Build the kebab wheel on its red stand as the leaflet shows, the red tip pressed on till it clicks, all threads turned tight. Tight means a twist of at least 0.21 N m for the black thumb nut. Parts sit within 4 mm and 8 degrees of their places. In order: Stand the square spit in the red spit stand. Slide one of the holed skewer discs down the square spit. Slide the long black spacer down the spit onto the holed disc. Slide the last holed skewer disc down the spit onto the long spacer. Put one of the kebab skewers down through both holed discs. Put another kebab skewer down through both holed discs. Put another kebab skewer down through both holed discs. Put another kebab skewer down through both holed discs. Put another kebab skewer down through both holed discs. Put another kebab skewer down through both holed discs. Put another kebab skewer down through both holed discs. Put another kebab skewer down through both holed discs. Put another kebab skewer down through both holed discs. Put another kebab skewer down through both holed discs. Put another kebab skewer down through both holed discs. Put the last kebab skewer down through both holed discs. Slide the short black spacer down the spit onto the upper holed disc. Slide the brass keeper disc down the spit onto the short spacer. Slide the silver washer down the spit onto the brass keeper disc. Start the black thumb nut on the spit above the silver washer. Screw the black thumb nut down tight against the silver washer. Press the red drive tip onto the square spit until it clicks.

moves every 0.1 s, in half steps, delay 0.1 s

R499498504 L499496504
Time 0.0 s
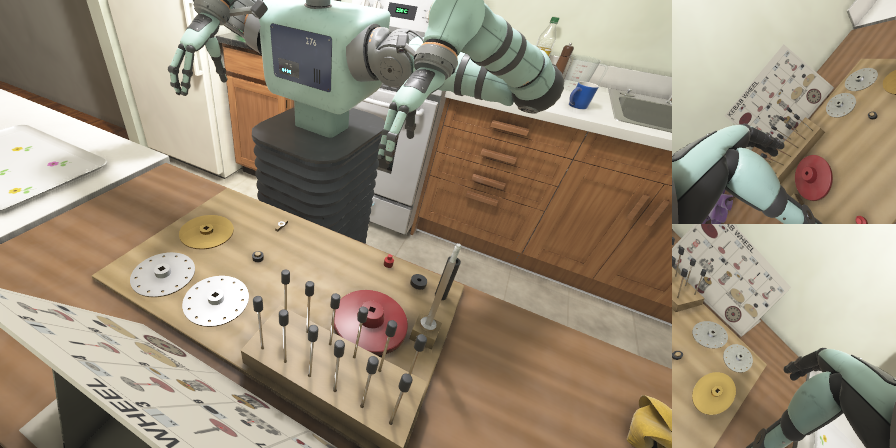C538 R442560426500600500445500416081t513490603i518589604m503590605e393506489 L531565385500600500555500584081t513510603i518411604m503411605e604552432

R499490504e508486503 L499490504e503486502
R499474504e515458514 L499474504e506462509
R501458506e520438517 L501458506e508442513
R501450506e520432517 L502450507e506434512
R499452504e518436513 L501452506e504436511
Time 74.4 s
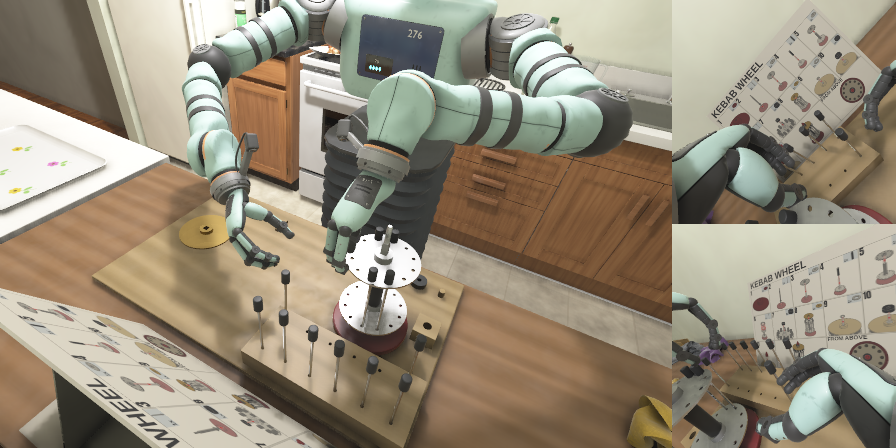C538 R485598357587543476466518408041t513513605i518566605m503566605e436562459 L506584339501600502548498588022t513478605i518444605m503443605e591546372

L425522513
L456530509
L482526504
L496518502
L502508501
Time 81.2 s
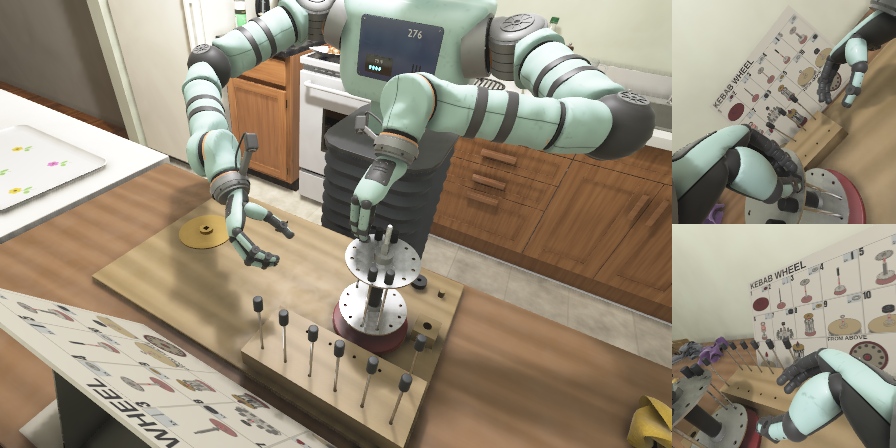C538 R485598357587543476466518408041t513513605i518566605m503566605e436562459 L518589358502600496548503588006t513470605i518452606m503450606e603546373

Lt500501500i500499500m500499500
L500498503t500501500i500498500m500498500
Lt500502500i500497500m500497500
L500496503t500503500i500496500m500497500
L500484503t500507500i500493500m500494500
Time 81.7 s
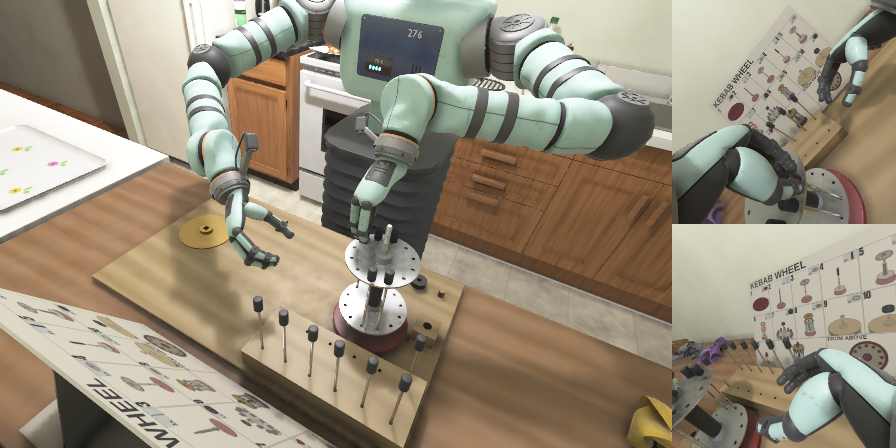C538 R485598357587543476466518408041t513513605i518566605m503566605e436562459 L518589358502600496548503588010t513472605i518450605m503448606e603547373

L502468501
L501444488m500497500
L502424471500498500500t500501500
L502434444502494501500
L503456420503492502500
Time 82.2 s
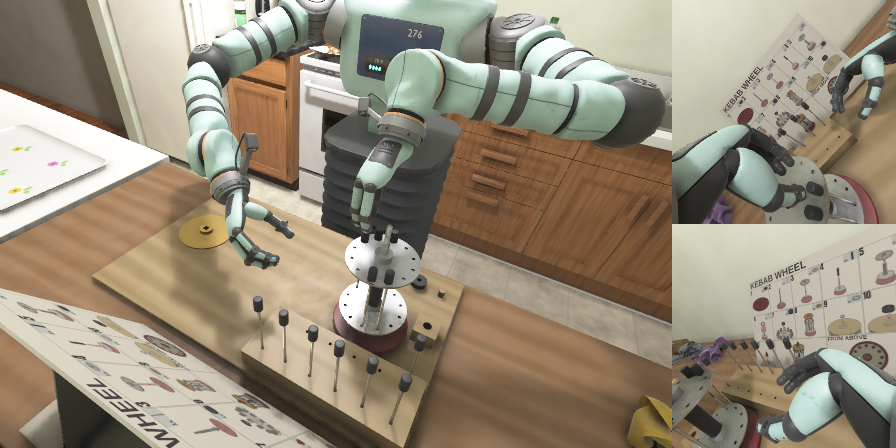C538 R485598357587543476466518408041t513513605i518566605m503566605e436562459 L518578354502600496547503588023t512478605i518443605m503443606e603540372

L511482406502490501500
L522502404500488503500
L538522413500488503500
L552538424499490502500i499501500
L559548432500490500500
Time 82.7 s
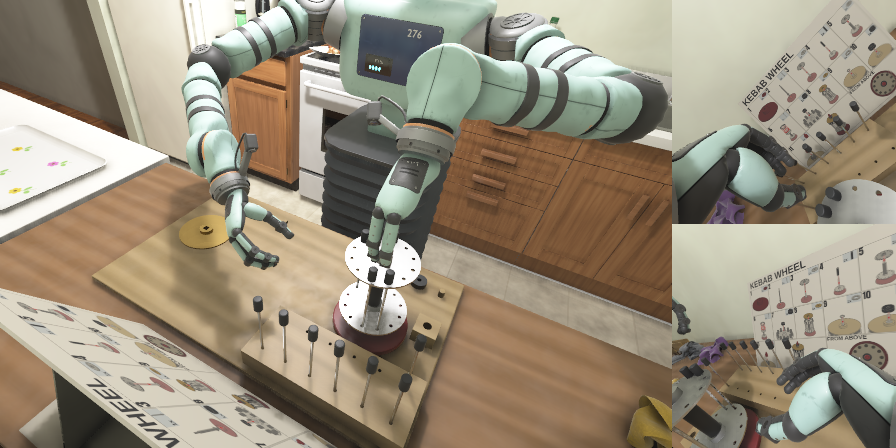C538 R485598356587543476466518408041t513513605i518566605m503566605e436562459 L523577328500600499538500593023t512478605i518443606m503443606e605542372

L557552441502492501500
L540550460499494502500
L523544480
L509532494
L502518501
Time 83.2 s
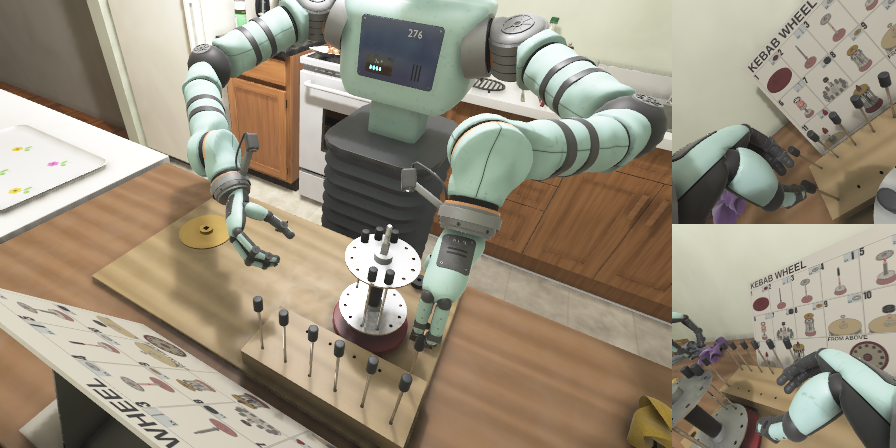C538 R485598357587543476466518408041t513513605i518566605m503566605e436562459 L534589316499600500533500594022t512478605i517444605m503443606e608547373

L499506504
hold
hold
hold
L498508503500498500500t500494500i500506500m501506500
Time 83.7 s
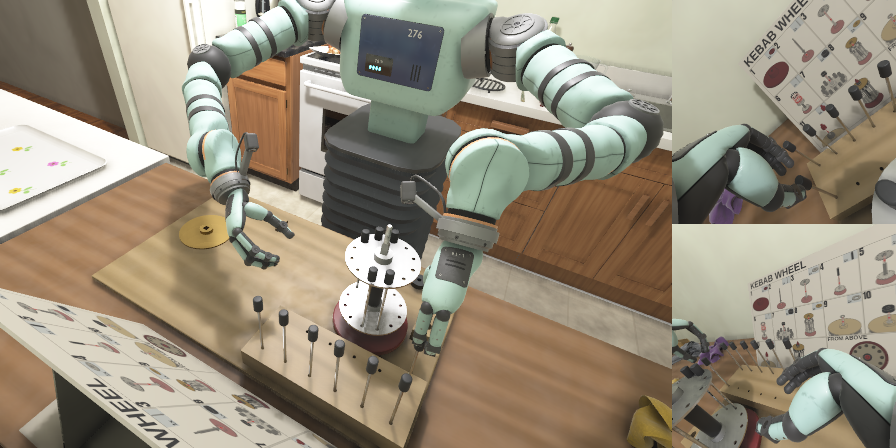C538 R485598357587543476466518408041t513513605i518566605m503566605e436562459 L534592316500600500533501594022t512478605i517444605m503443606e608549374

L498520503
L499520504t500494500i500506500m500507500
L500514503t500494499i500506499m500507499
Lt500494499i500506499m500507499
Lt500499500i500506500m500501500
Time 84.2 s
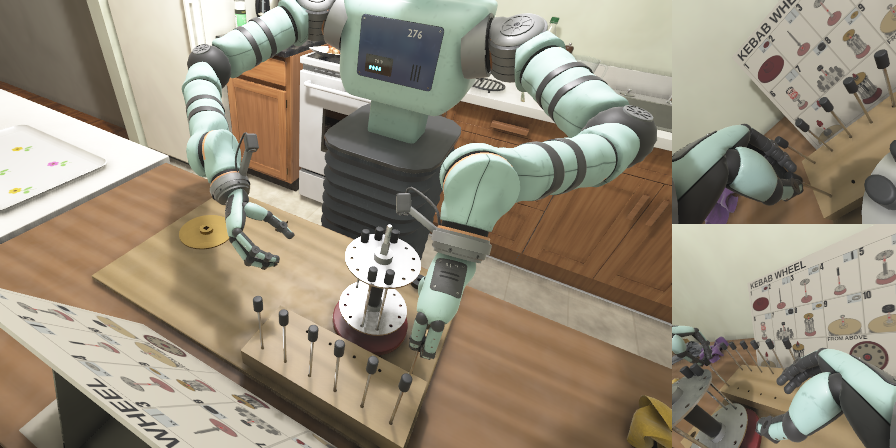C538 R485598357587543476466518408041t513513605i518566605m503566605e436562459 L534597316500600500532500595008t513471605i517452605m503451606e608551374

Lt500496499i500501500m500501499
L500498503
hold
L500494503
L500482503
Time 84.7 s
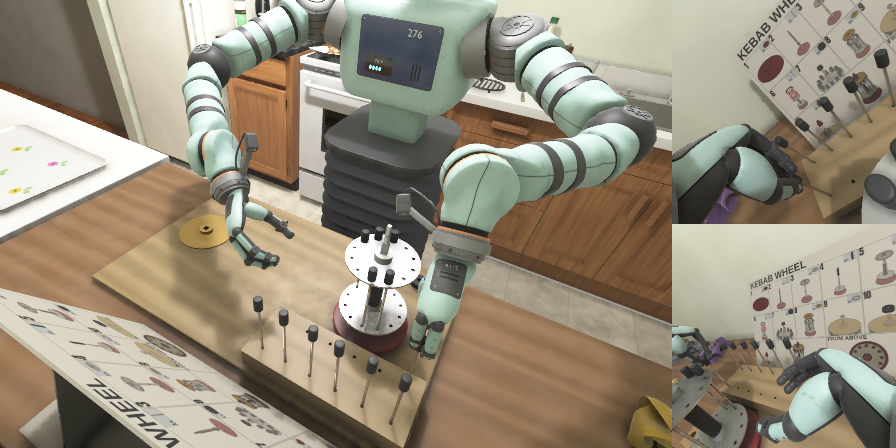C538 R485598357587543476466518408041t513513605i518566605m503566605e436562459 L534597316500600500532500595007t513471605i518452606m503451606e608551374

L500466503
L500446503
L501430506
L498412513501498498500
L496400525501494498500
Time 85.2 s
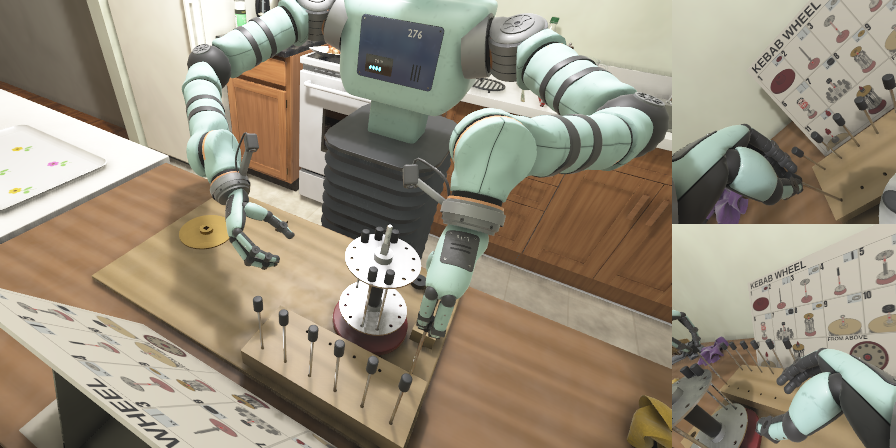C538 R485598357587543476466518408041t513513605i518566605m503566605e436562459 L534584316500600500532500595007t513471605i518452606m503451606e608546373

L493400542500490500500
L490404560500488500500
L489410572500484500500
L489420574501484498500
L490450563501486498500
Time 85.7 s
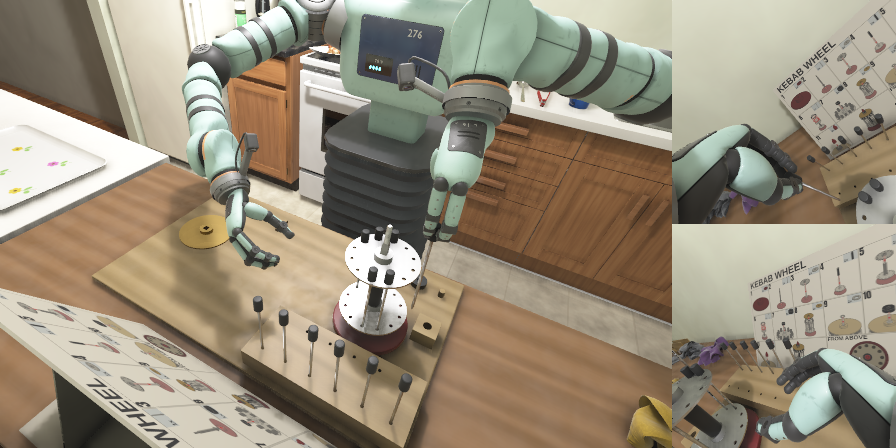C538 R485598357587543476466518408041t513513605i518566605m503566605e436562459 L532559330500600499521501598007t513471605i518452606m503451606e608532373

L492480544501490498500
L496500525
L498504509
hold
hold
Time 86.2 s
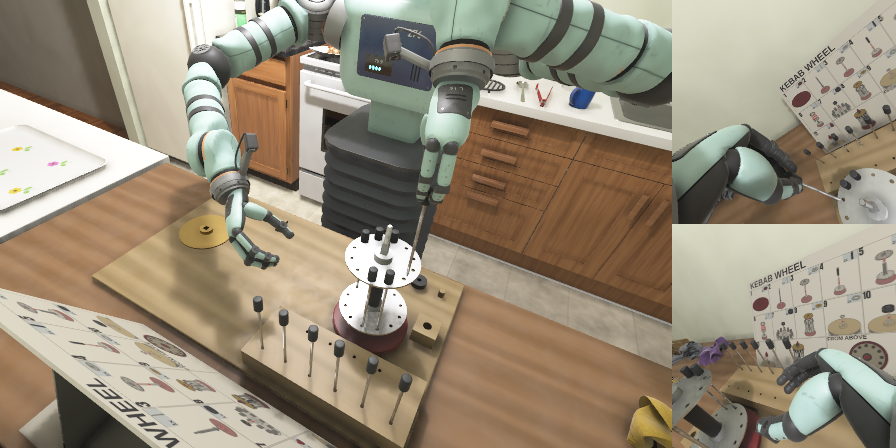C538 R485598357587543476466518408041t513513605i518566605m503566605e436562459 L530556338500600500515500599007t513471605i518452606m503451606e607527373

hold
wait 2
L500502503500500503500
L500506503501500506500
L500510503
L500514503
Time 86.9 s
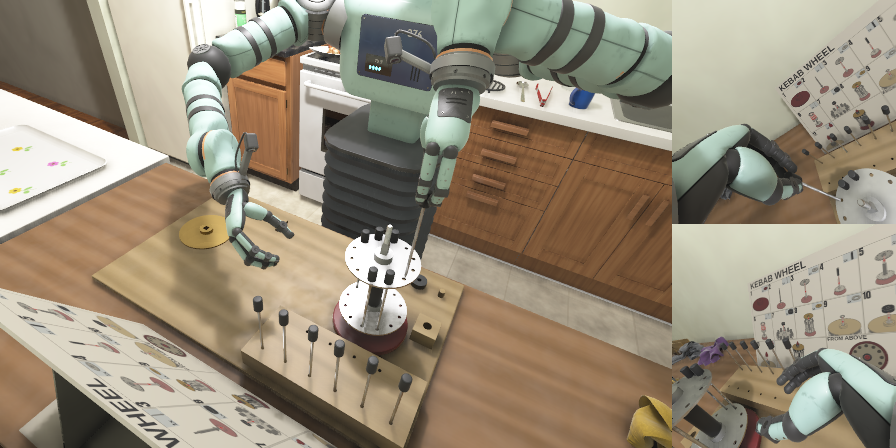C538 R485598357587543476466518408041t513513605i518566605m503566605e436562459 L530557338499600500515500599007t513471605i518452606m503451606e608528373

L500510503
hold
hold
hold
L499526504
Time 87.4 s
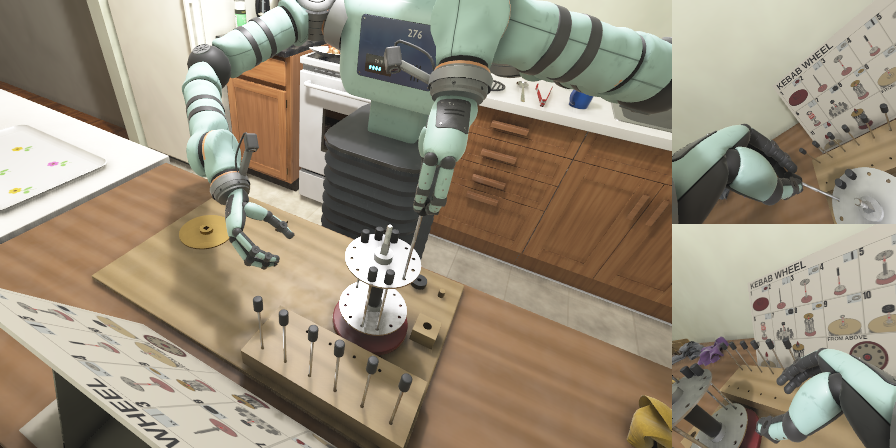C538 R485598357587543476466518408041t513513605i518566605m503566605e436562459 L530560338498600501515500599007t513471605i518452606m503451606e608529373

L498558503500500497500
L499578502
L499586502
L500576503
L502558504
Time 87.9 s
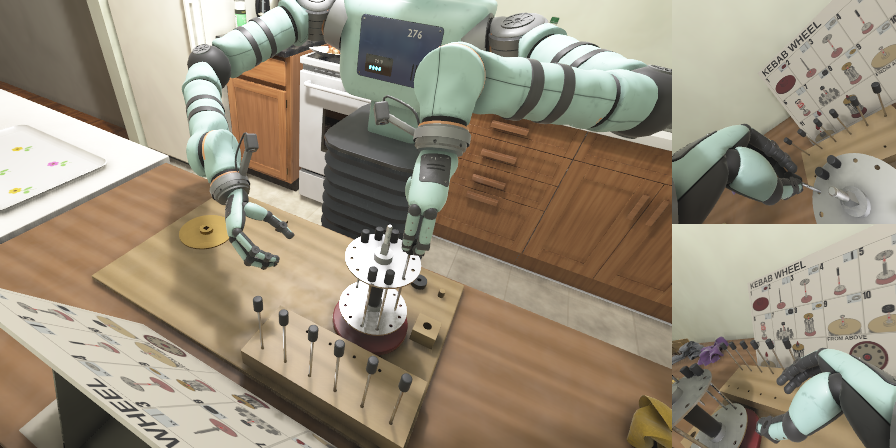C538 R485598357587543476466518408041t513513605i518566605m503566605e436562459 L530578338500600501515499599007t513471605i518452606m503451606e608537373

L502530504
hold
L499498504
hold
hold
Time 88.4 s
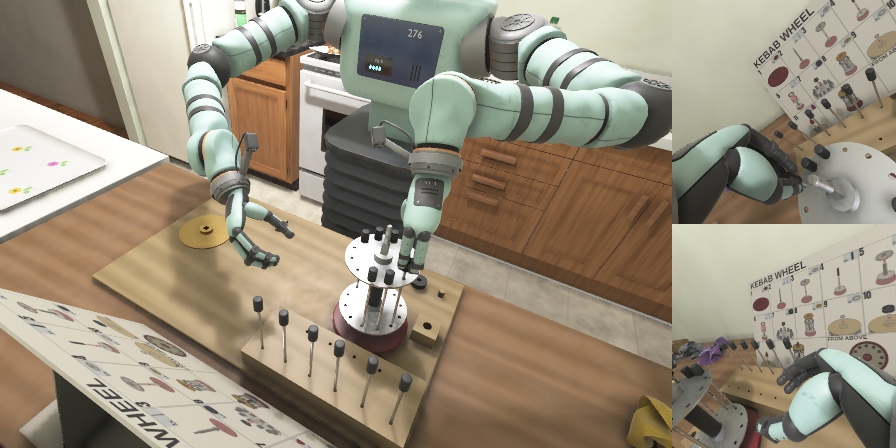C538 R485598357587543476466518408041t513513605i518566605m503566605e436562459 L530584338499600500515500599007t513471605i518452606m503451606e609542373

hold
L502498501500500503500
L503500500
L503498500500500503500
hold
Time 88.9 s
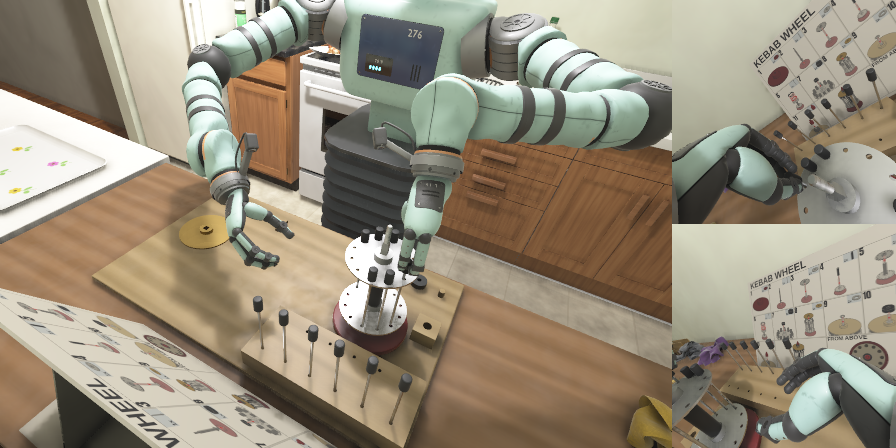C538 R485598357587543476466518408041t513513605i518566605m503566605e436562459 L530585338498600501515499599007t513471605i518452606m503451606e609542373

hold
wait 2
L499496504500500497500
L499494504
L500494503
hold
